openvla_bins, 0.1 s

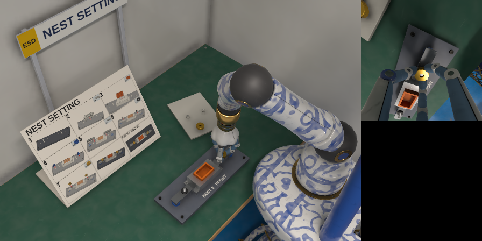R 144 113 1441, -1 66 75, 64 58 -50, 22, tips 0 -19 145, 18 4 146, -16 12 147. Base. Camera 1214, 0 -66 -75

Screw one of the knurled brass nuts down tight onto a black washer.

128 128 128 128 128 128 38 128 125 129 132 129 129 125 131 129 128 128 128
